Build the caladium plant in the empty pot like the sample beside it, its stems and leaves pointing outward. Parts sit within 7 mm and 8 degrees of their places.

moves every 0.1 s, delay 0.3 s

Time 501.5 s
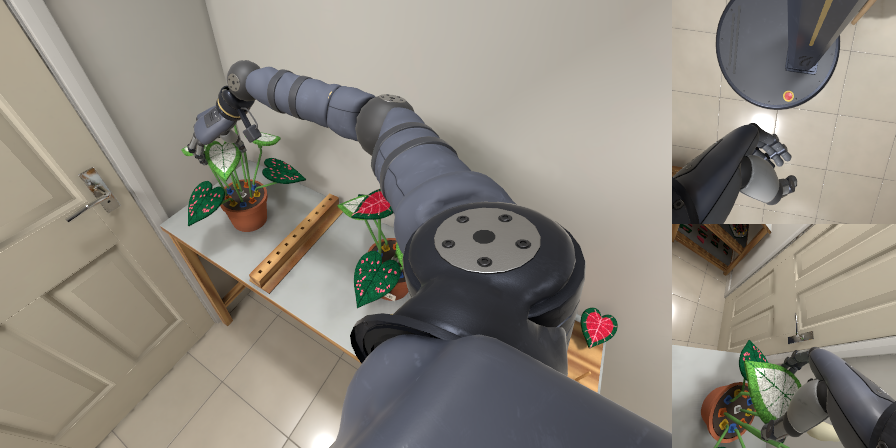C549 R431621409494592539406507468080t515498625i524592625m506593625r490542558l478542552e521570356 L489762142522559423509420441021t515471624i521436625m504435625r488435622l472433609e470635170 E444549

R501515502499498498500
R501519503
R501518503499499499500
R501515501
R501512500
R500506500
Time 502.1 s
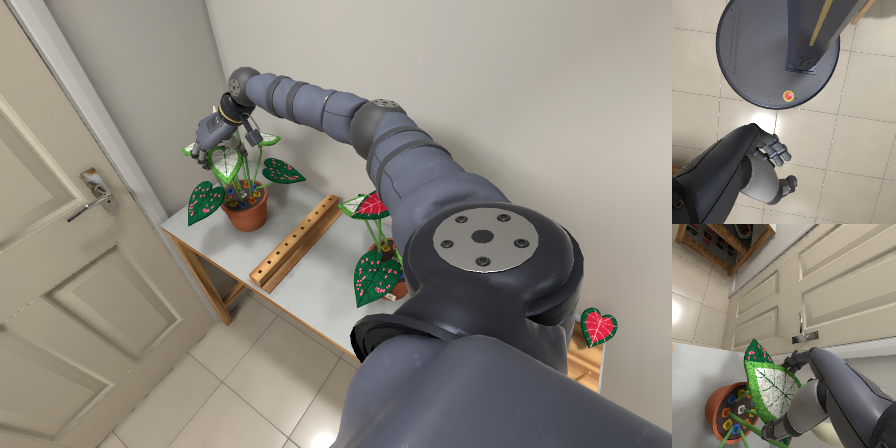C549 R431626410495592538406508466080t515498625i524592625m506593625r490542558l478542552e518572356 L489762142522559423509420441021t515471624i521436625m504435625r488435622l472433609e470635170 E444549

hold
hold
R500501500
R500503500501501501500
R499504500
R499503500502501501500
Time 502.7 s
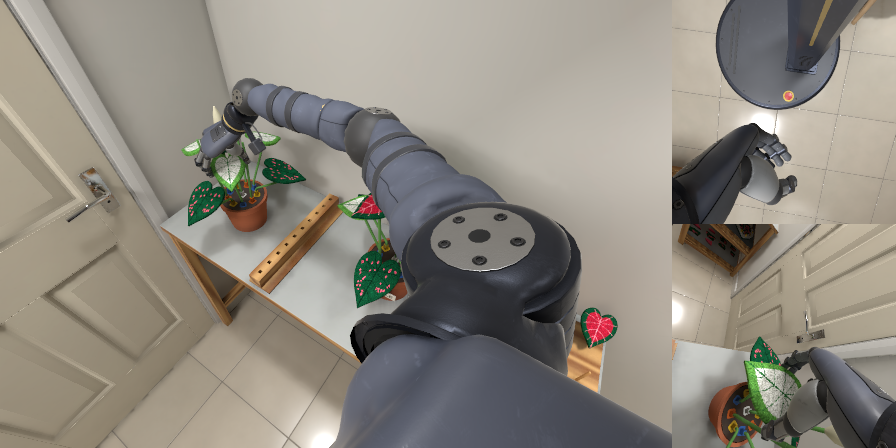C549 R431631410495593537407509466080t515498625i524592625m506593625r490542558l478542552e516574355 L489762142522559423509420441021t515471624i521436625m504435625r488435622l472433609e470635170 E444549

R499503499
R500504500501501500500
R501504500
R500504500t501506501
hold
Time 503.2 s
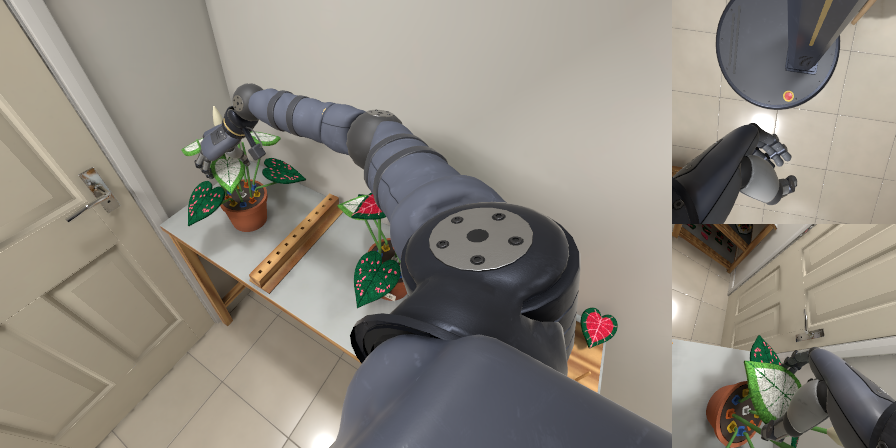C549 R431633410494592539406508467080t515498625i524592625m506593625r490542558l478542552e517575355 L489762142522559423509420441021t515471624i521436625m504435625r488435622l472433609e470635170 E444549

hold
hold
R500503499
R500506498
R499507498
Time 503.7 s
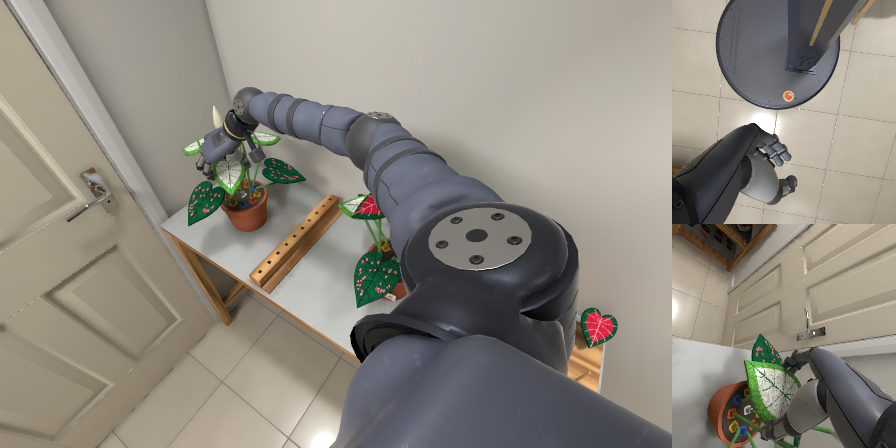C549 R431635411495592540406508468080t515498625i524592625m506593625r490542558l478542552e517576354 L489762142522559423509420441021t515471624i521436625m504435625r488435622l472433609e470635170 E444549

R499505499
R500505499
R500504499
hold
R500501500
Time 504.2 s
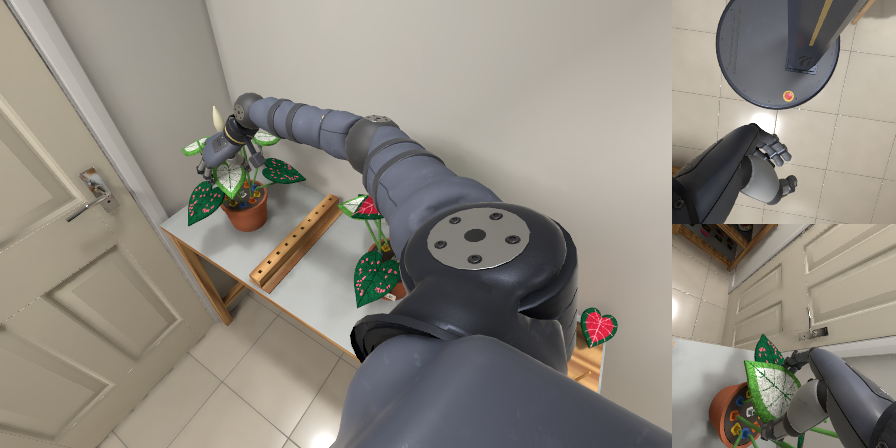C549 R431637410495592540406508468080t516498625i524592625m506593625r490542558l478542552e517577354 L489762142522559423509420441021t515471624i521436625m504435625r488435622l472433609e470635170 E444549

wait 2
Rt499505501m500497500
Rt500502500i500499500m500499500
Rt500499500i500501500m500501500
Rt500498500i500503500m500502500
Rt500497500i500504500m500504500
Rt500496500i500505500m500505500
